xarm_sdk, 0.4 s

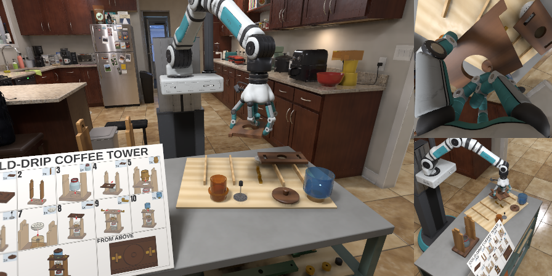R 671 183 234, 1 0 -100, 53 85 0, 94, tips 0 -79 147, -19 7 93, 24 34 147, -25 35 147, 10 3 128. Base. Camera 1380 -133 502, -91 19 -37, 21 98 -2
arm.set_servo_cartesian([671.1, 183.4, 234.2, 179.7, 0.2, 148.0])
arm.set_gripper_position(503)
arm.move_thumb(0.0, -79.5, 147.4)
arm.move_index(-19.5, 6.8, 93.1)
arm.move_middle(24.3, 34.2, 147.0)
arm.move_ring(-25.2, 34.8, 147.2)
arm.move_little(10.2, 3.3, 128.4)
base.move(0.0, 0.0, 0.0)

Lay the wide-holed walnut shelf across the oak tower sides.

arm.set_servo_cartesian([681.7, 139.5, 251.9, 179.8, 0.1, 120.7])
arm.set_gripper_position(420)
arm.move_thumb(0.0, -66.2, 149.9)
arm.move_index(-19.9, 6.5, 93.5)
arm.move_middle(22.7, 24.9, 144.6)
arm.move_ring(-23.2, 26.1, 145.1)
arm.move_little(10.1, 3.3, 128.6)
